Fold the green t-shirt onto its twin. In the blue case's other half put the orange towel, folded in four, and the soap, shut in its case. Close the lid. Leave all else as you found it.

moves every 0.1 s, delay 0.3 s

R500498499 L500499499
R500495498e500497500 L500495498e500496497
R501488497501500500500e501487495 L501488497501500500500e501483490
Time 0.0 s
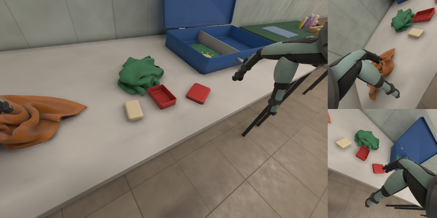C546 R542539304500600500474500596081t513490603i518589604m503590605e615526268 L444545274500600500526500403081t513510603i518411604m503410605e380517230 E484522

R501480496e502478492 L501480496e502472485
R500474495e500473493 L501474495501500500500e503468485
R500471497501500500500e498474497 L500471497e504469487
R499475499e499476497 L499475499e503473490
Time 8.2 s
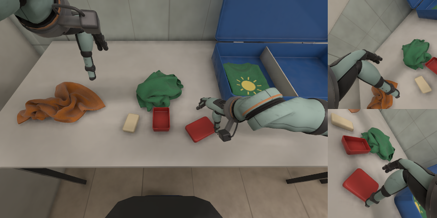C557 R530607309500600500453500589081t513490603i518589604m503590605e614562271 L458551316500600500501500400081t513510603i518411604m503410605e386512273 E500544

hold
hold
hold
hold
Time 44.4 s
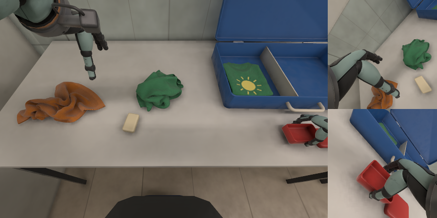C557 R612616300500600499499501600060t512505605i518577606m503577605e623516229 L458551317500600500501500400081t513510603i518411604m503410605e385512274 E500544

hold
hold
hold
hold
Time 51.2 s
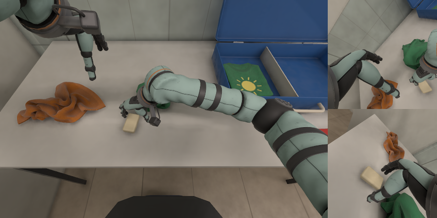C557 R467610314501600500403501523072t513497605i518581606m503582605e561579296 L458552316500600500501500400081t513510603i518411604m503410605e386512273 E500544

R496499500500499500500
R499498499501499500500
hold
R501499499
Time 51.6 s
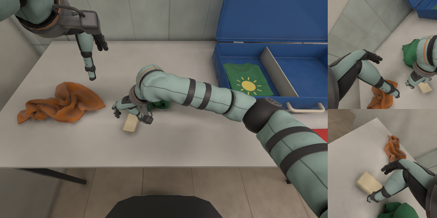C557 R464610314500600499402500520072t513497605i518581606m503582605e557579296 L458552316500600500501500400081t513510603i518411604m503410605e386512273 E500544

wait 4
R502498500
hold
hold
hold
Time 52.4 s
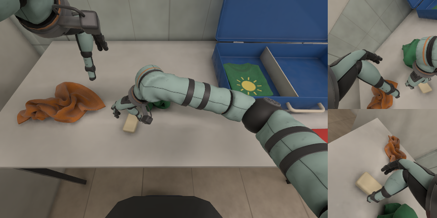C557 R464610314500600500402500520072t513497605i518581606m503582605e557579296 L458552316500600500501500400081t513510603i518411604m503410605e386512273 E500544

R501504499t500504500i500496500m500495500
R500509499
R500512499i500496500
R500513499i500499500m500499500
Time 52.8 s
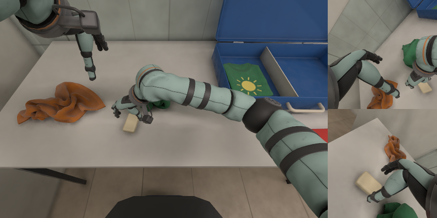C557 R464611314500600500402500520070t513498605i518581606m503581605e557579296 L458552316500600500501500400081t513510603i518411604m503410605e386512273 E500544

R500513499t500506500i500496500m500498500
R500512498t500499500i500501500m500499500
R501508498t500504500i500497500m500498500
R501505499t500498500i500501500m500501500
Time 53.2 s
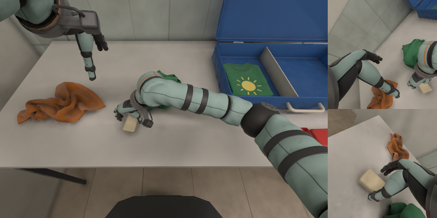C557 R464617314500600500402500520062t513502605i518577606m503577605e557583294 L458552316500600500501500400081t513510603i518411604m503410605e386512273 E500544

Rm500501500
hold
Rt500501500i500498500m500497500
Rt500507500i500492500m500491500
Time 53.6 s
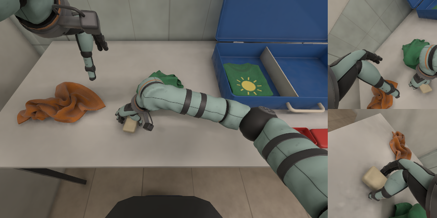C557 R464621314500600500402500520061t513503605i518576606m503576605e557584293 L458552316500600500501500400081t513510603i518411604m503410605e386512273 E500544

Rt500510500i500489500m500488500
Rt500510500i500489500m500488500
Rt500509500i500496500m500495500
Rt500497500i500498500m500499500
Rt500502499i500498499m500499499
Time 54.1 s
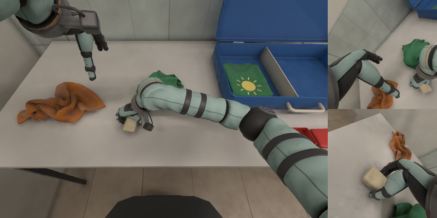C557 R464620314500600500402500520046t513509605i518568606m504568606e557584293 L458552316500600500501500400081t513510603i518411604m503410605e386512273 E500544

R501499499t500506499i500494499m500497499
Rt501511499i500494499m500496499
hold
Rt501512499i500493499m500495499
Ri500492499
hold
R501497499m500495499
R501492498
R502487497
R504483496
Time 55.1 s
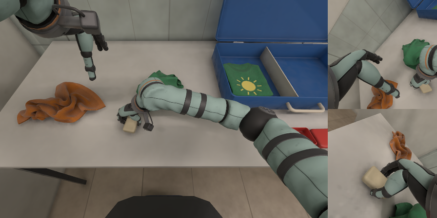C557 R464620314500600500402500520042t513510605i518564605m503565605e557584293 L458552316500600500501500400081t513510603i518411604m503410605e386512273 E500544

R505481496
R505484496
R506488496
R509493496500501500500e506501499
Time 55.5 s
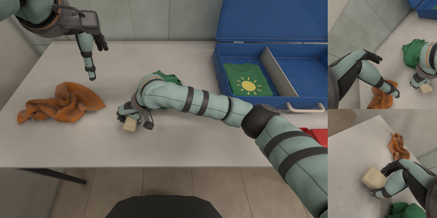C557 R465615313500600500402500520042t513510605i518564605m503564605e559581295 L458552316500600500501500400081t513510603i518411604m503410605e386512273 E500544

R512496495500502500500
R516498495500503500500
R519499495500505500500
R524499495499507500500
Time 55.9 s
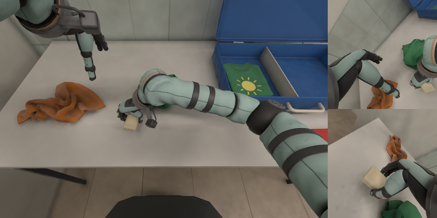C557 R468611312500600500402500521042t513510605i518564605m503564605e562581295 L458552316500600500501500400081t513510603i518411604m503410605e386512273 E500544

R528499495499508500500
R531498495500509500500
R534498495500511499500
R536498494500512499500
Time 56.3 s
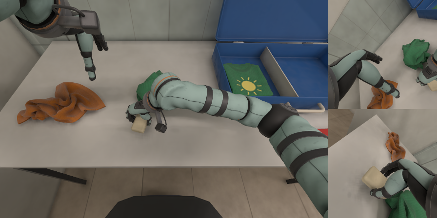C557 R477611310500600500404500529042t513510605i518564605m503564605e572581292 L458552316500600500501500400081t513510603i518411604m503410605e386512273 E500544

R539499494500513500500
R541499494500514500500e535501480
R543499494500515500500
R545499494500515499500
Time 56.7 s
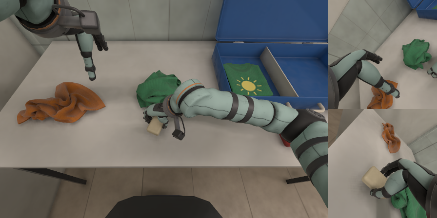C557 R492611308500600500411500545042t513510605i518564605m503564605e587581287 L458552316500600500501500400081t513510603i518411604m503410605e386512273 E500544

R545499495499515499500
R546499495499516500500
R547499495500517500500
R547499494500516499500
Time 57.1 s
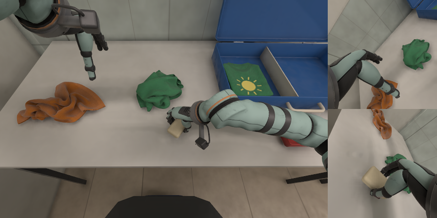C557 R512611306500600500424500565042t513510605i518564605m503564605e604578275 L458551316500600500501500400081t513510603i518411604m503410605e386512273 E500544

R546499494500516499500
R545499495500516499500
R545499495500516499500e522481462
R544499496500515500500e515497457
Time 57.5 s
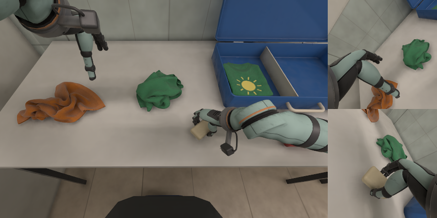C557 R535611303500600500445500583042t513510605i518564605m503564605e619570260 L458551316500600500501500400081t513510603i518411604m503410605e385512273 E500544

R543499495500515500500e512499457
R541499495500515499500e511485465
R539500496500514499500
R536500496500512499500
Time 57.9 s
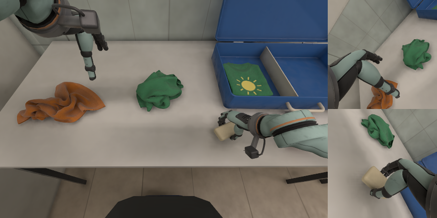C557 R552611302499600500463500593042t513510605i518564605m503564605e627564241 L458551317500600500501500400081t513510603i518411604m503410605e386512274 E500544

R532499496500511499500
R529499497500510499500
R527499497500509500500
R523499497500508500500
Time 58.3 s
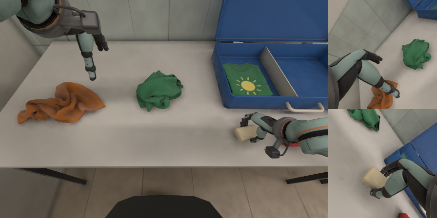C557 R569612301500600500483500598042t513510605i518564605m503564605e630551230 L458552317500600500501500400081t513510603i518411604m503410605e385512274 E500544

R519499497500506499500
R514499498500504499500
R509499498500503499500
R506502498
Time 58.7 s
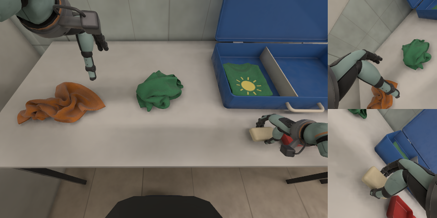C557 R580612300499600500496500600042t513510605i518564605m503564605e630546224 L458552317500600500501500400081t513510603i518411604m503410605e385512274 E500544

R504507498
R503511499
R502513499
R501511499
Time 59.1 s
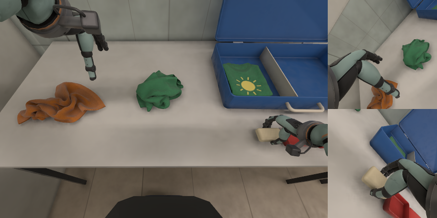C557 R585614300500600499499501600042t513510605i518564605m503564605e630547222 L458552317500600500501500400081t513510603i518411604m503410605e386512274 E500544

R500507499
R500503499
hold
hold
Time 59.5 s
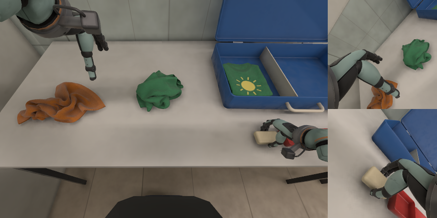C557 R585620300500600499499501600042t513510605i518564605m503564605e630552222 L458552317500600500501500400081t513510603i518411604m503410605e385512274 E500544

hold
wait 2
R498497499
hold
hold
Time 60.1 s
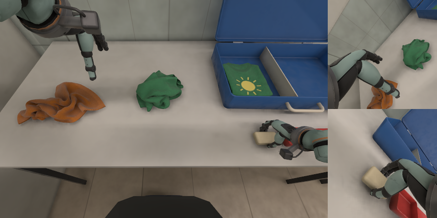C557 R586621300500600499499501600042t513510605i518564605m503564605e630552222 L458552317500600500501500400081t513510603i518411604m503410605e385512274 E500544

hold
Rt500506500i499496500m500498500
Rt500499500i500499500m500499500
Ri500501500m500501500
Rt500499500i500502500m500502500
Rt500499500i500503500m500503500
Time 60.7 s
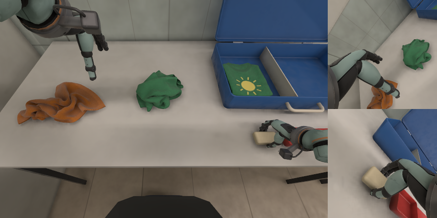C557 R585620300500600499499501600042t513510605i518564605m503565605e630552222 L458552317500600500501500400081t513510603i518411604m503410605e385512274 E500544

Rt500498500i500503500m500503500
Rt500493500i500509500m500509500
Rt500495500
hold
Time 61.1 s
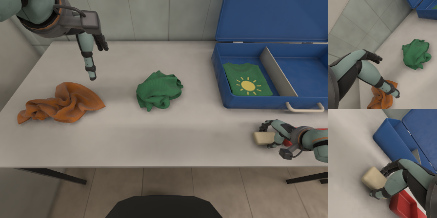C557 R585620300500600499499501600047t513507605i518567605m503567605e630552222 L458552317500600500501500400081t513510603i518411604m503410605e385512274 E500544

hold
R500494499i500501500
R499485499
R497479500
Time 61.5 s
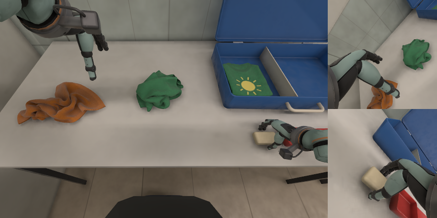C557 R585620300500600499499501600060t513503605i518575605m503575605e630552222 L458552317500600500501500400081t513510603i518411604m503410605e385512274 E500544

R497478500
R498483499t500501500
R499491499
hold
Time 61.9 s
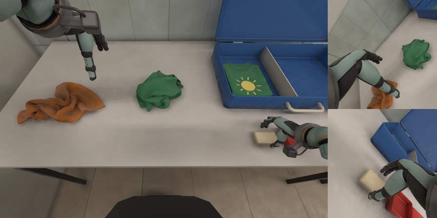C557 R585614300501600499499501600060t513502605i518575606m503575605e630546222 L458552317500600500501500400081t513510603i518411604m503410605e385512274 E500544

hold
hold
R492494502501499500500t500504500i500496500m500495500
R483490506501497500500
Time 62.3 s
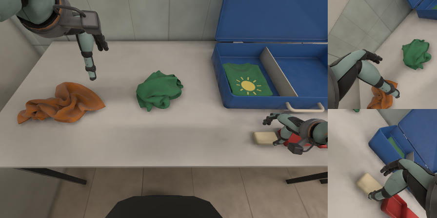C557 R584611300500600499499501600060t513503605i518575606m503575605e630545222 L458552317500600500501500400081t513510603i518411604m503410605e385512274 E500544

R477487509500496500500i500496500m500496500
R475485512500496501500t500501500i500499500m500499500
R473483514500495501500t500506500i500497500m500498500
R469483515500494500500t500499500i499500500m500499500
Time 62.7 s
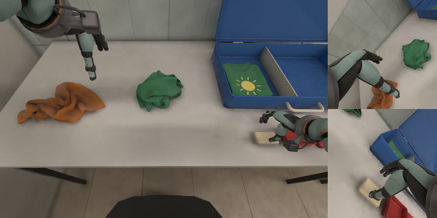C557 R577607304501600500495500600052t513506605i518571606m503571606e630540230 L458552317500600500501500400081t513510603i518411604m503410605e386512274 E500544

R467483516500493500500t500504500i500497500m500498500
R467484518500493500500t500499500i500501500m500501500
R467485520501493500500
R468486520501493501500i500501500
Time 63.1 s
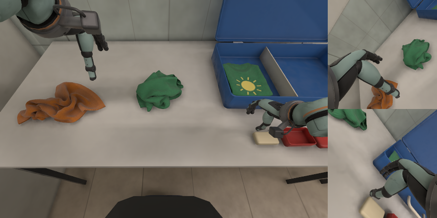C557 R563601311501600499486501599048t513509605i518570606m503569606e628552243 L458552317500600500501500400081t513510603i518411604m503410605e385512274 E500544

R472489519501493501500
R475493519501493500500
R478496521500493500500
R480498523500493500500
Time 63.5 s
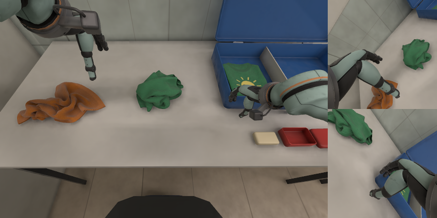C557 R552597319500600500476500597050t513508605i518571606m503571606e621562259 L458552317500600500501500400081t513510603i518411604m503410605e386512274 E500544

R480498525501493501500
R479498528501492501500
R480498531501491500500
R481498532501491500500
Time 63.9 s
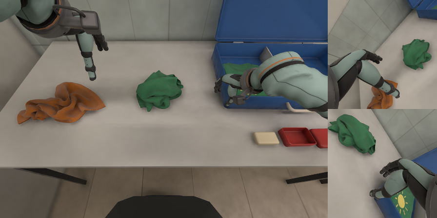C557 R542596329500600499466501594050t513508605i518571606m503571606e613567271 L458552317500600500501500400081t513510603i518411604m503410605e386512274 E500544

R481499532501491500500e473510523
R482499533501491500500e472509522
R483498533501491501500e472505520
R484498531501492501500
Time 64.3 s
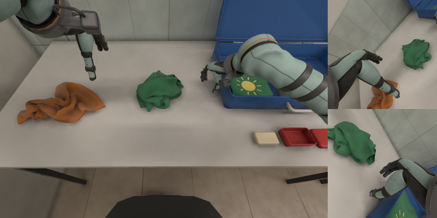C557 R533596344501600499453501588050t513508605i518571606m503571606e602570281 L458552316500600500501500400081t513510603i518411604m503410605e386512273 E500544

R486498528501493500500
R488498526501493500500
R491498522501494500500
R493499518501496500500
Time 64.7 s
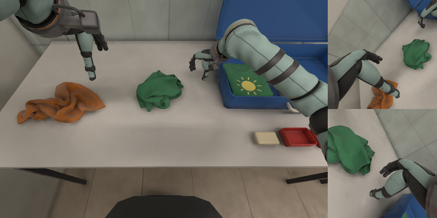C557 R525596360501600499440501580050t513508605i518571606m503571606e590571290 L458552316500600500501500400081t513510603i518411604m503410605e386512273 E500544

R495499512501497501500
R497498507
hold
hold
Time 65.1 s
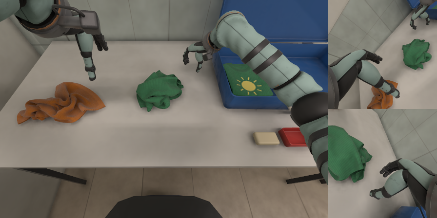C557 R522596366500600499435501576050t513508605i518571606m503571606e582569294 L458552316500600500501500400081t513510603i518411604m503410605e386512273 E500544

hold
hold
hold
R501499499
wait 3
R501498499 L504501501501503500500t500495501i500505501m500506500
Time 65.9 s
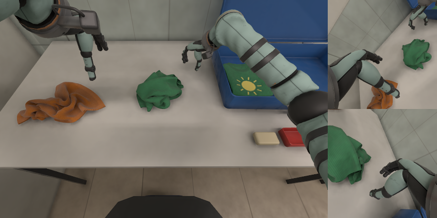C557 R522596367500600500435500576050t513508605i518571606m503571606e582569294 L458552316500600500501500400081t513510603i518411604m503410605e386512273 E500544

R503497499 L507504503502505500500t500489501i500511501m500511500
R504496500 L509506504502507500500i500512501m500512500
R504496500 L510507505502508501500t500487500i500512500m500512500
R504496499 L512508506502509501500t500488500i500511500m500512500
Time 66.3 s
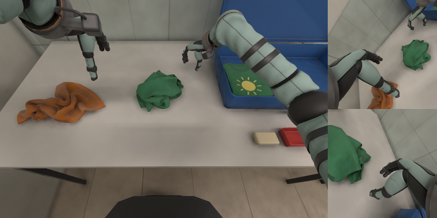C557 R522596368500600500435500576050t513508605i518571606m503571606e582569294 L460553317500600501497501400078t513506604i518416605m503415605e386513274 E500544

R504496499 L513509507503510500500t500488500i500511500m500512500
R505496500 L514510508503511500500i500504500m500503500
R505495500 L515511508503512501500t500499500m500501500
R505495500 L515511509504512501500t500498500i500503500m500501500
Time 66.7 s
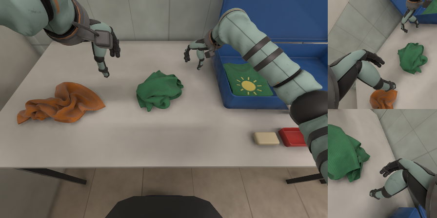C557 R524595368500600500435500576050t513508605i518571606m503571606e583569294 L465558321499600505481505402046t513490605i518432606m504432605e388517278 E500544

R505495500 L515512509504512501500t501488498i500510499m500506499
R505495499 L516513509503513501500t500499500i500502500m500502500
R505495499 L516513509504513501500t500494500i500503500m500503500
R505496499 L516513509504513501500t499505500i500496500m500499500
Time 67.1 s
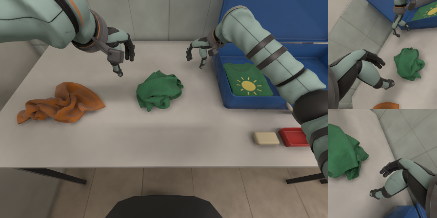C557 R526594368500600500435500576050t513508605i518571606m503571606e584568294 L471563325498600510465508407040t513487604i518435605m504433605e390524284 E500544

R505496499 L516514510504513501500t500503500
R505496500 L515514510504513501500
R505496500 L514513509504513502500t500502500
R504496499 L514513509503512502500
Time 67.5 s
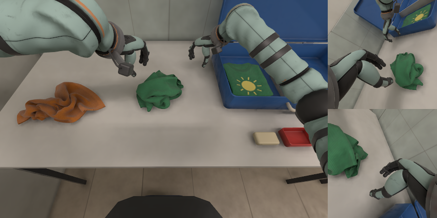C557 R528592368500600500435500576050t513508605i518571606m503571606e585567293 L479569330499599515446512417038t513485604i518435605m504434605e393532288 E500544

R504496498t500502500i500498500m500497500 L514513509503512501500t500499500
R504496499t500504500i500495500m500495500 L513513509504512501500t500495500i500503500m500501500
R503496499m500495500 L513514509504512502500t500499500i500501500
R503496499500502500500t500504500i500496500m500496500 L514515510504512503500t500497500i500502500
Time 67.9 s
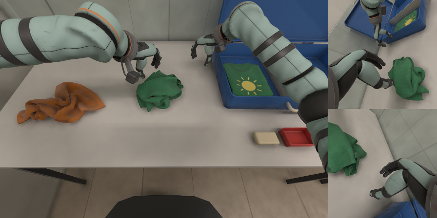C557 R530591369500600500435500576049t513508605i518570606m503570606e586567293 L485576335499598520431514429040t513487604i518434605m504434605e397539292 E500544

R504496499500503499500t500502500i500499500m500499500 L514517511505513504500t500502500i500499500
R504497498500503500500t500506499i500496499m500498499 L514518511505514504500
R503497498500503500500t500500499i500499500m500499500 L515518511505514504500
R503496499500504500500t500504499i500496499m500498499 L515518511505514504500
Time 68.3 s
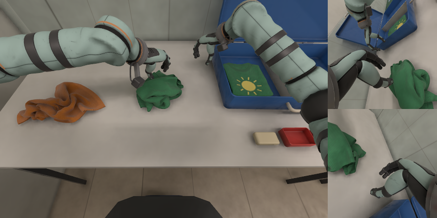C557 R532590369500600500437500578040t513512605i518566606m503565606e587566293 L491583341499597526418514445036t513484604i518436605m504435605e402545295 E500544

R503496499500504500500t500499500i500501500m500501500 L514518512505514504500
R503497499500504500500m500501500 L513518511505513505500
R503497499500504500500 L513517510505512505500
R503497498500504500500 L512515509505511504500
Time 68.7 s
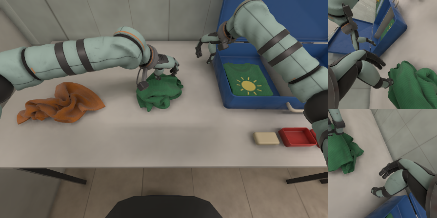C557 R534589369500600500442500581035t513515604i518563605m503564605e588565292 L498592347499594533407511465038t513486604i518435605m504435605e408551297 E500544

R502497498500503500500 L510513508504510503500
R501497499500503500500 L508511507503509503500
R501497499501503500500 L506508505503507503500
L505505503502504502500
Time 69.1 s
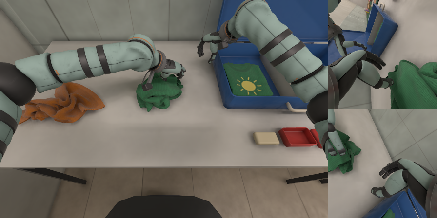C557 R535589369500600500446500584038t513514604i518564605m503565605e589565292 L503600352499592539402507483038t513486604i518435605m504435605e415555299 E500544

R500498498500501500500 L503503501501503501500
R500498498
hold
L499498499
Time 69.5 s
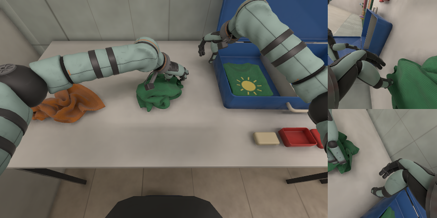C557 R535589369500600500449500586038t513514604i518564605m503565605e589565292 L506603354499591542400504491038t513486604i518435605m504435605e419557300 E500544

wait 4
R498498499 L499497498
hold
hold
L500498498
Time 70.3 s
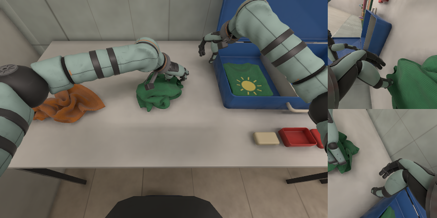C557 R535589369500600500449500586038t513514604i518564605m503565605e589565292 L506603354500591542400504491038t513486604i518435605m504435605e419557300 E500544

hold
L499501500
L499506503
L500511505
L499513506
L499514507
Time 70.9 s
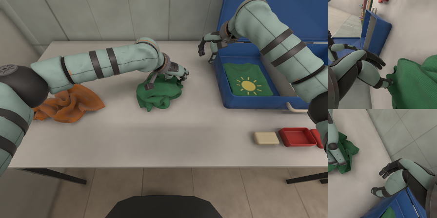C557 R535589369500600500449500586038t513514604i518564605m503565605e589565292 L506605355500591542400504491038t513486604i518435605m504435605e419558300 E500544

L500513506
L500511505
L499508503501500500500
L499504501
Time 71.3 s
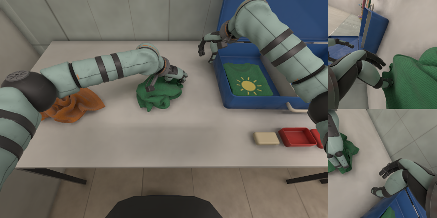C557 R535589369500600500449500586038t513514604i518564605m503565605e589565292 L506611358500591542400504491038t513486604i518435605m504435605e422562300 E500544

hold
hold
Lt500498500i500502500m500502500
Lt500495500i500505500m500504500
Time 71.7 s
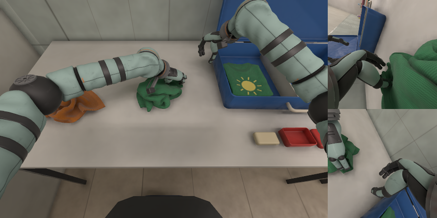C557 R535589369500600500449500586038t513514604i518564605m503565605e589565292 L506614359500591542400504491038t513486604i518435605m504435605e423564299 E500544

Lm500504500
Lt500496500i500505500m500504500
Lt500496500i500505500m500504500
Lm500504500
Lt500497500i500505500m500504500
Lt500496500i500505500m500504500
